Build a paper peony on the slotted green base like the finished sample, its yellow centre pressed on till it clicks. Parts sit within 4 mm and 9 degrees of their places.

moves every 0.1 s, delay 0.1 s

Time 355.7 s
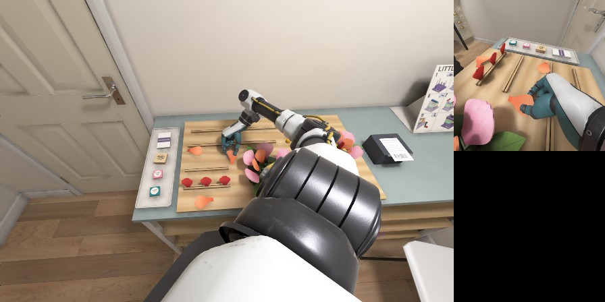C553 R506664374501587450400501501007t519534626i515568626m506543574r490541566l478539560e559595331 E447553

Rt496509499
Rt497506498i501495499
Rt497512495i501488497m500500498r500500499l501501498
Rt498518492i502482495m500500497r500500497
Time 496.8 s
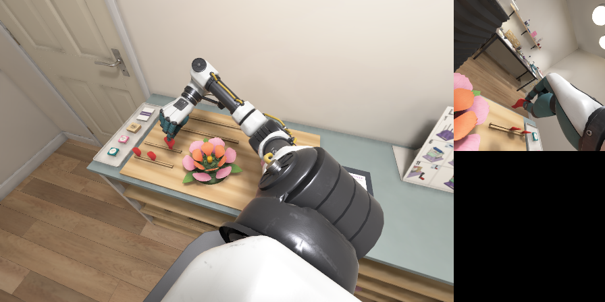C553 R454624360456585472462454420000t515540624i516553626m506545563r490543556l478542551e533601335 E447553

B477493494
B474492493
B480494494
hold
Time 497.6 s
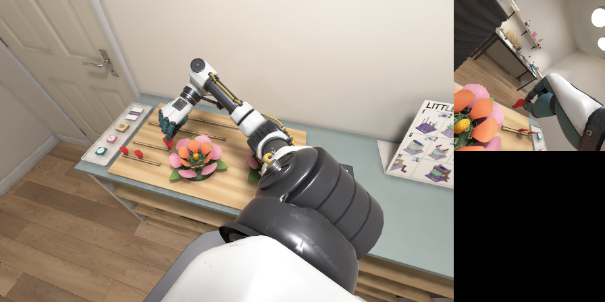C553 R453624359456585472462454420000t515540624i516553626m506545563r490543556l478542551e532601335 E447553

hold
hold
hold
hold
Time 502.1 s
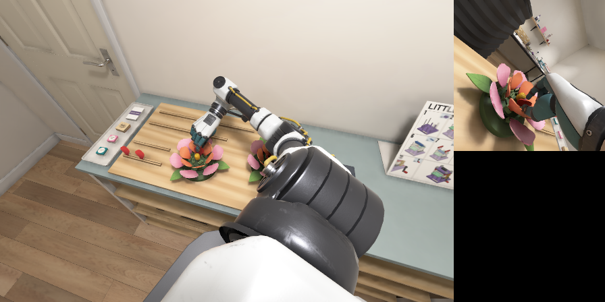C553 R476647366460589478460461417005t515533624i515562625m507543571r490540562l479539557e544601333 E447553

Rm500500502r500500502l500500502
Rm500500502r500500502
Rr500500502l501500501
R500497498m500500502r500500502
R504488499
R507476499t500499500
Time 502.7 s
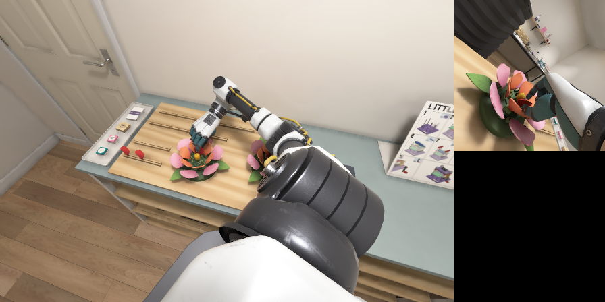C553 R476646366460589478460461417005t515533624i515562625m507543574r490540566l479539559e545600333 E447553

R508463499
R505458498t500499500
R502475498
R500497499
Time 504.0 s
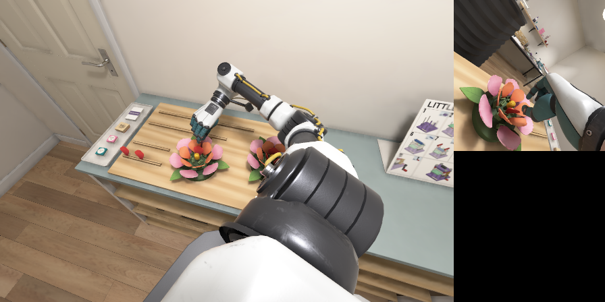C553 R478634366459588477460461417006t515532624i515562625m507543574r490540566l479539559e549593333 E447553

B518540477
B521546473
B523552470
B525556467
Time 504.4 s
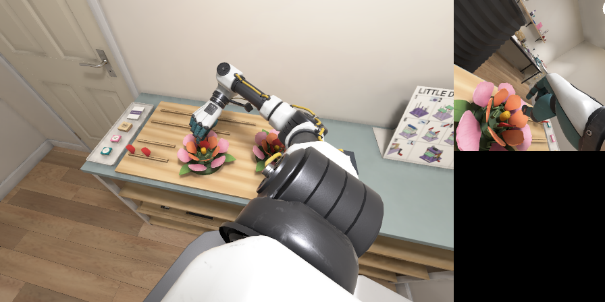C553 R478634366460589478460461417006t515532624i515562625m507543574r490540566l479539559e549593333 E447553

B526559465
B527560464
B528561464
B527560465
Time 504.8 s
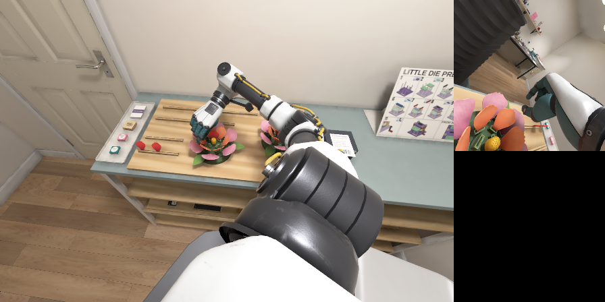C553 R478634366459589478460461417006t515532624i515562625m507543574r490540566l479539559e549593334 E447553

B525557467
B524552469
B522548471
B518541476
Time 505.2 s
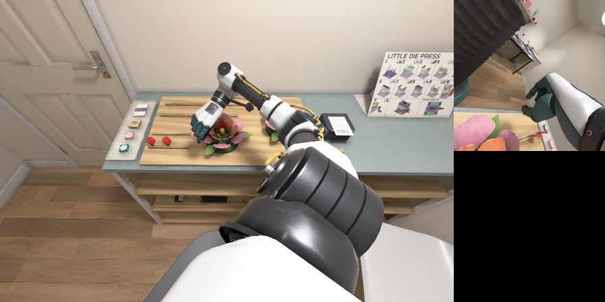C553 R479634367460589478460461417006t515532624i515562625m507543574r490540566l479539559e550593335 E447553

B514533481
B511525485
B507516490
hold
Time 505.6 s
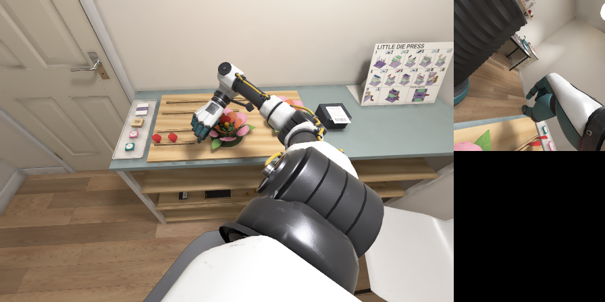C553 R480634367460589478460461417006t515532624i515562625m507543574r490540566l479539559e552593336 E447553

R501499499
hold
hold
hold
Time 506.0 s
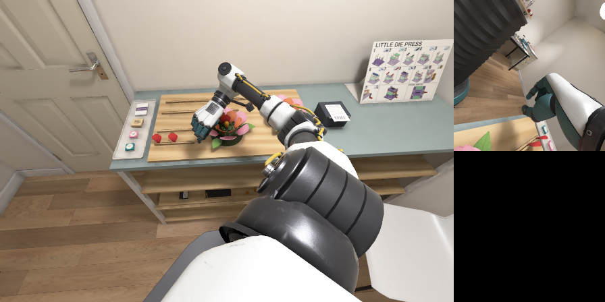C553 R479634367459589477460461417006t515532624i515562625m507543574r490540566l479539559e550593336 E447553

hold
hold
hold
hold
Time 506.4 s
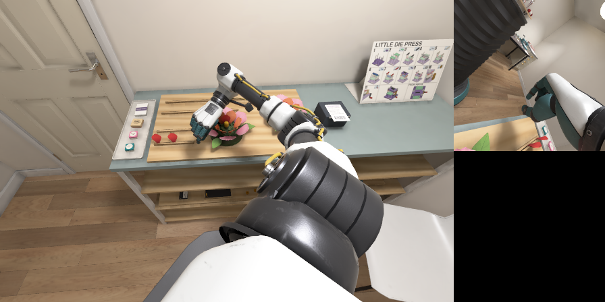C553 R479634366460589478460461417006t515532624i515562625m507543574r490540566l479539559e551593336 E447553

R493500504499507495500
R485501509498515489500
R478501513497522486500
R476500515497525484500
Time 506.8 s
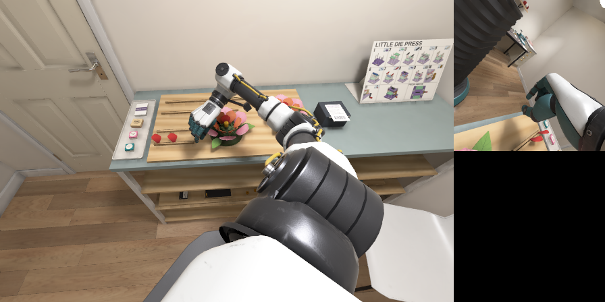C553 R475635369466592481446464424006t515532624i515562625m507543574r490540566l479539559e548595336 E447553

R476501516497527484500
R477502516497528485500
R478501516497528486500
R479501515497528487500
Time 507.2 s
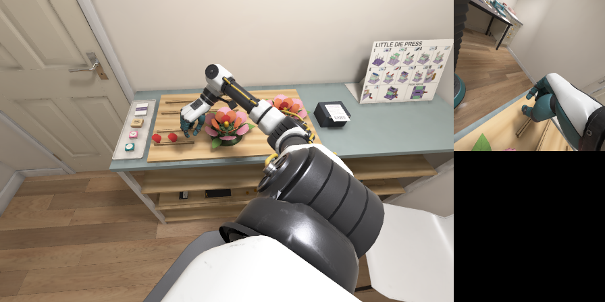C553 R466636376480597486415476453006t515532624i515562625m507543574r490540566l479539559e542599335 E447553

R480501514497529488500
R481501513498530488500
R482501513498530489500
R483500512498530490500
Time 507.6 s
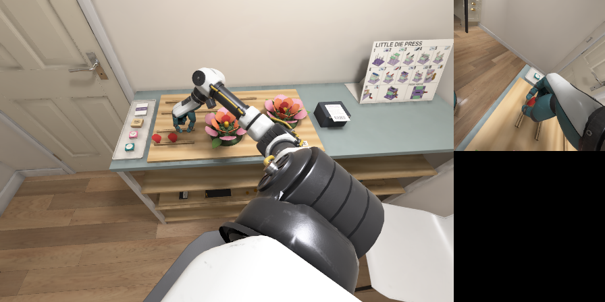C553 R459637383492599487401491492006t515532624i515562625m507543574r490540566l479539559e535604332 E447553

R485501511498530491500
R486501510499530492500
R487500510500531493500
R488500508500531493500
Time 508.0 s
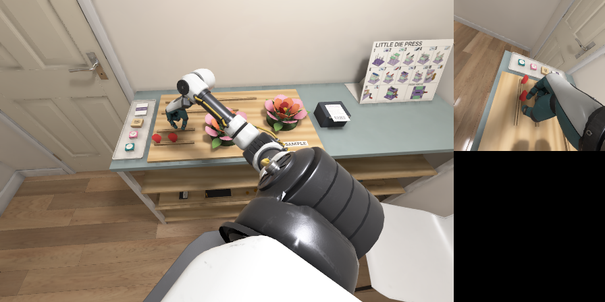C553 R453638388498599486406503534006t515532624i515562625m507543574r490540566l479539559e525610328 E447553

R489500507500531494500
R490500506500531494500
R491500505500531495500
R492500504501532495500
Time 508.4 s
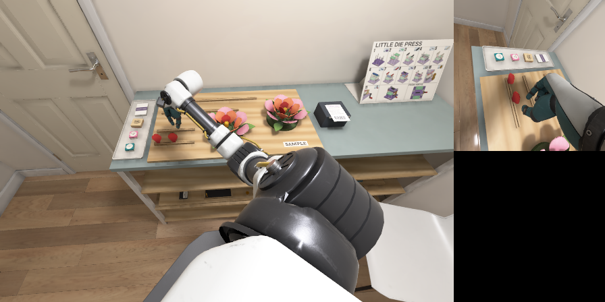C553 R448639391500599485430511571006t515532624i515562625m507543574r490540566l479539559e512613322 E447553

R493501503502531495500
R493500502502531495500
R493501502502531496500
R494503501503531496500
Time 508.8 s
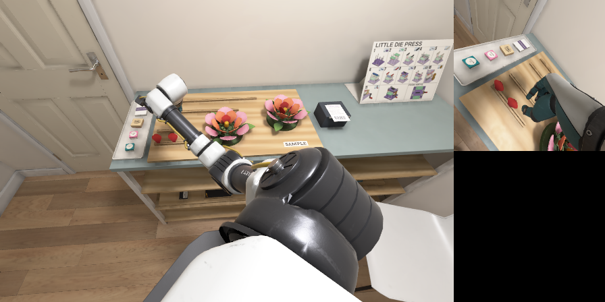C553 R445639393500599487468512594006t515532624i515562625m507543574r490540566l479539559e500614317 E447553

R495507499504530496500
R496512498504527496500
R497517499502517497500
R499520499
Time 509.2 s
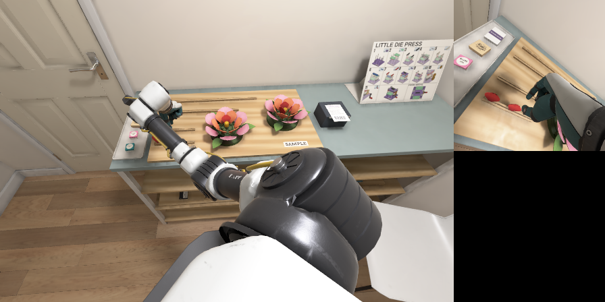C553 R443644394500600491507509599006t515532624i515562625m507543574r490540566l479539559e491613313 E447553

R501513499
hold
hold
R500498498
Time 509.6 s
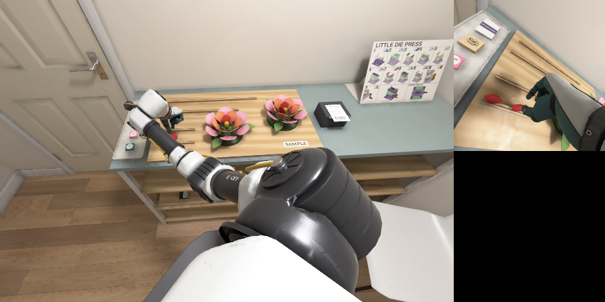C553 R443649394501600491510509599006t515532624i515562625m507543574r490540566l479539559e491613312 E447553

hold
hold
R500499498
R500501497501500501500
R501504495
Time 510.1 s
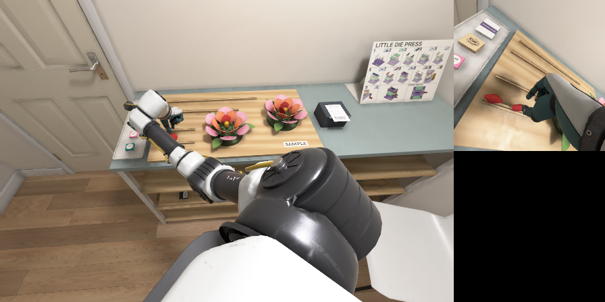C553 R443649394500600492509508599006t515532624i515562625m507543574r490540566l479539559e491613311 E447553

R501507495
R500508495
R500508496
R501507496
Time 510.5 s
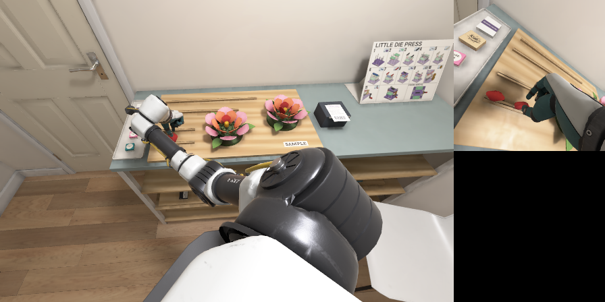C553 R443653392500600492509508599006t515532624i515562625m507543574r490540566l479539559e492615310 E447553

R501505497
hold
R500499498
hold
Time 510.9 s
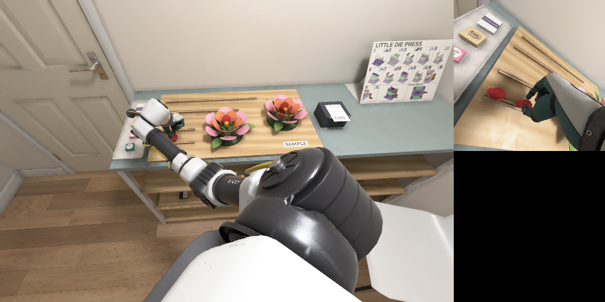C553 R443655392500600492509508599006t515532624i515562625m507543574r490540566l479539559e493615309 E447553

Rt500504500i500497500
hold
Rt500504500i500497500
Rt500504500i500497500
Rt500504500i500497500
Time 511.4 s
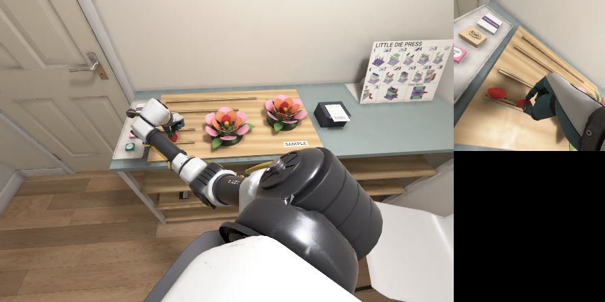C553 R443655392500600492509508599000t515536624i516558625m507543574r490540566l479539559e493615309 E447553

Rt500504500i501497500
Rt500504500i501496500
Rt500504500
Rt500499500i500496500
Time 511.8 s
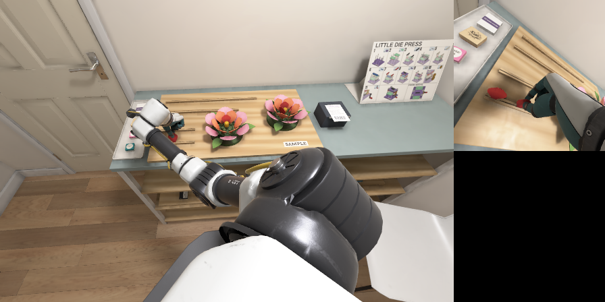C553 R443655392500600492509508599000t515540625i517555625m507543574r490540566l479539559e492615309 E447553

Rt500503499i500498499
Rt501508497i501495497m500500498r500501498l500500499
Rt501511496i501494497m500500497r500500497l500500497
Rt501509497i501493498m500500497r500500497
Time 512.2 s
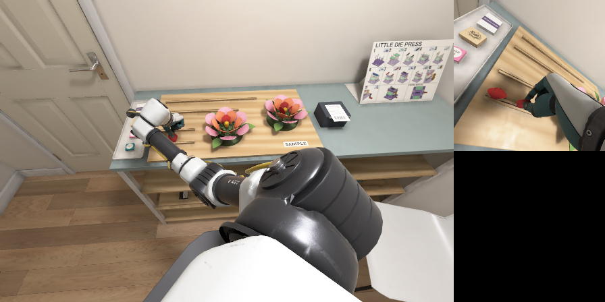C553 R443655392500600492509508599000t515541624i517554625m507543573r490540564l479539558e493615309 E447553

Rm500500497r500500497l501500497
Rm500500497r500500497
Rm500500497r500500497l501501498
Rm500500497r500500497l500500498
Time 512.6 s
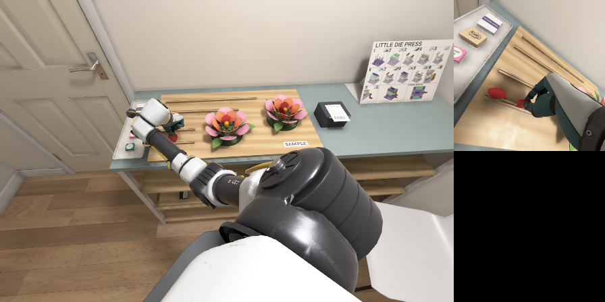C553 R443655392500600492509508599000t515541624i517554625m507544569r490540560l479540555e492615309 E447553

hold
R500498498501500500500m500500497r500501498l500500498
R500497497504500500500
R500490496505500500500m500500497r500501498l500501498
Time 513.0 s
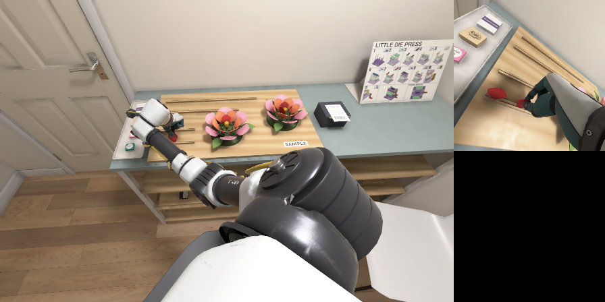C553 R443655392500600494509506599000t515541624i516554625m507544565r490541558l479540552e493616308 E447553

R500477496505500500500
R505467498
R514463501i501493497m500501499r499502499l500501499
R521466505
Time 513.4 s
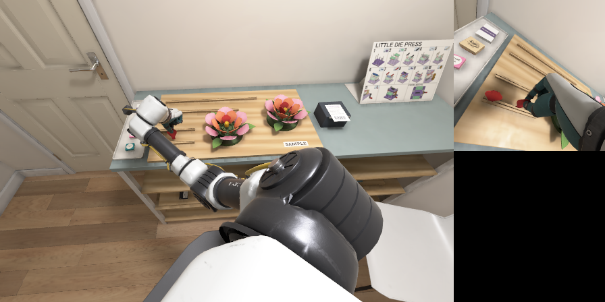C553 R446644392500600499509502600000t515541624i516553625m507544563r490542556l478541551e494617309 E447553

R525473506
R520483504
R510491501
hold
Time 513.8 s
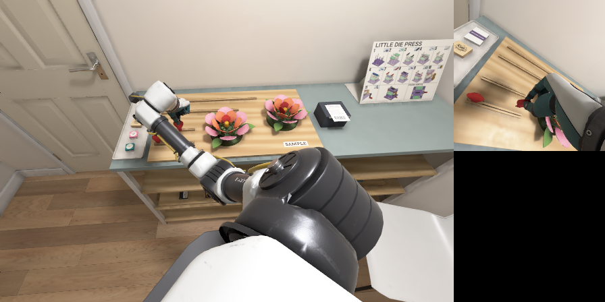C553 R453636394500600498509502600000t515541624i516554625m507545563r490543556l478542551e499617312 E447553

hold
hold
R505497503498491499500
R511494507496482498500
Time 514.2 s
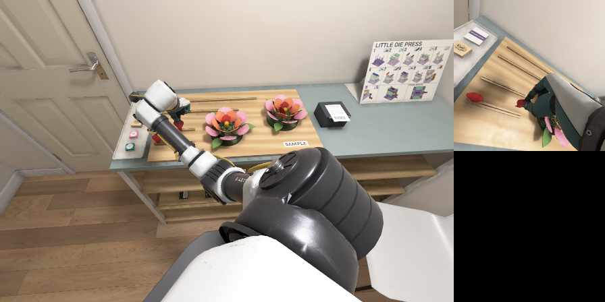C553 R454636394500600497505503600000t515541624i516554625m507545563r490543556l478542551e501617313 E447553

R517492510495475497500
R519491510494471497500
R519490510494469497500
R519489509495469497500
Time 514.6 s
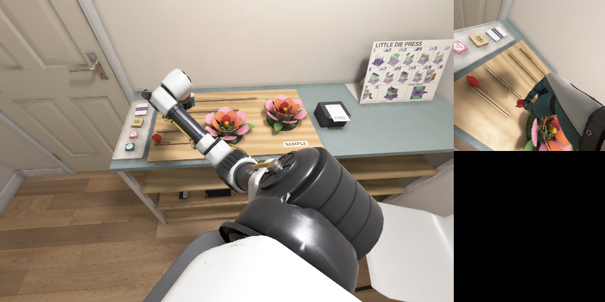C553 R461634398508599491468511594000t515541624i516554625m507545563r490543556l478542551e512613322 E447553

R519490507495469498500
R520490506495469498500
R522489505495469499500
R523490505496469500500
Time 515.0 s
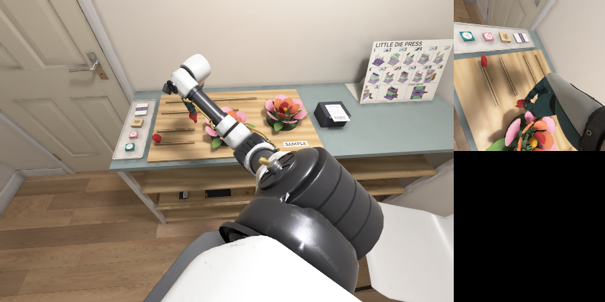C553 R469630402516598489431519570000t515541624i516554625m507545563r490543556l478542551e525606332 E447553

R524490503496469501500
R525491502497468501500
R526492501497468502500
R527493499497469503500
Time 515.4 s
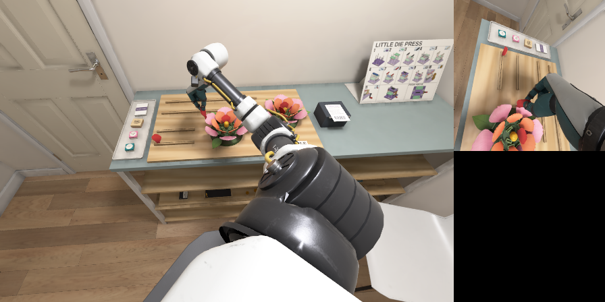C553 R479627403519598492408520533000t515541624i516554625m507545563r490543556l478542551e536597338 E447553

R528495498498469505500
R528499497499469506500
R526504495499469508500
R524509493499470509500
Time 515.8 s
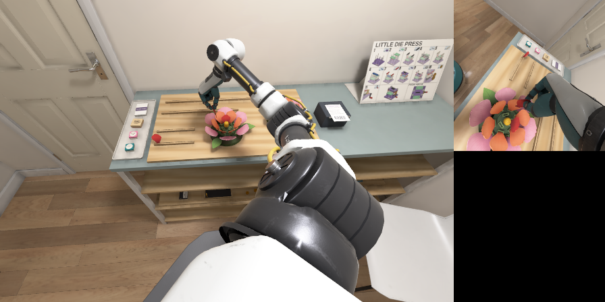C553 R490628403513599498401513490000t515541624i516554625m507545563r490543556l478542551e545589341 E447553

R521518493500473510500
R517526494501478509500
R509529495501487506500
R502525497
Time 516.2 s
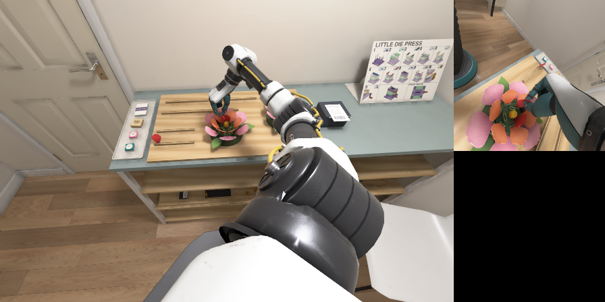C553 R497637401502600500408502461000t515541624i516554625m507545563r490543556l478542551e547588340 E447553

R499514498500499500500
hold
R500498498
hold
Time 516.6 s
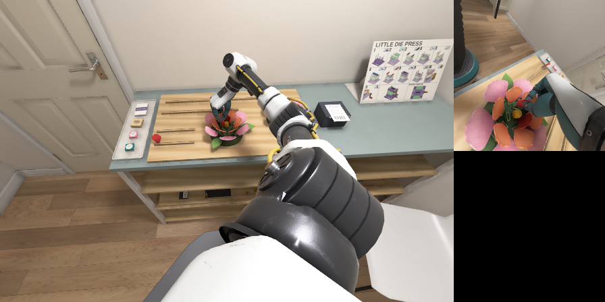C553 R497641401501600500408501460000t515541624i516554625m507545563r490543556l478542551e545590340 E447553

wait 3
R500498498
hold
hold
R499500498501500499500
R497502498501499498500
R497503498500499498500t500508498
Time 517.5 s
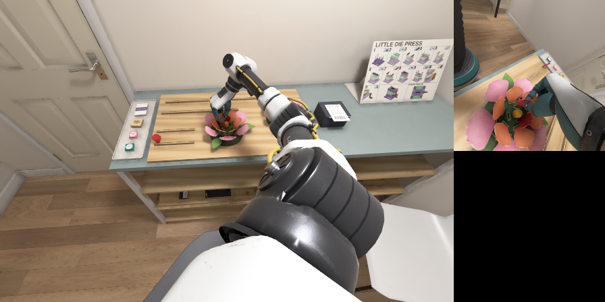C553 R496642401503600501409503460000t515541624i516554625m507545563r490543556l478542550e545591339 E447553

R499502499
R500501499
R500501498
R500502498
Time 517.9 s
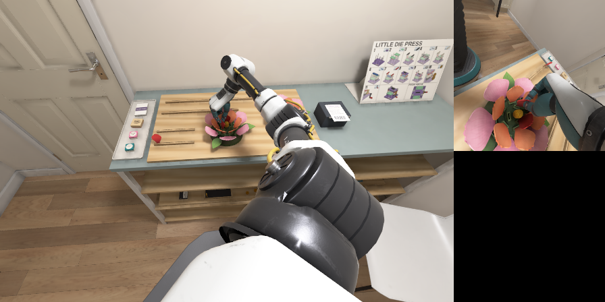C553 R496644401504600501409504459000t515541624i516554625m507545563r490543556l478542550e543591339 E447553

R500503498
R500504499
R500505499
R500503499
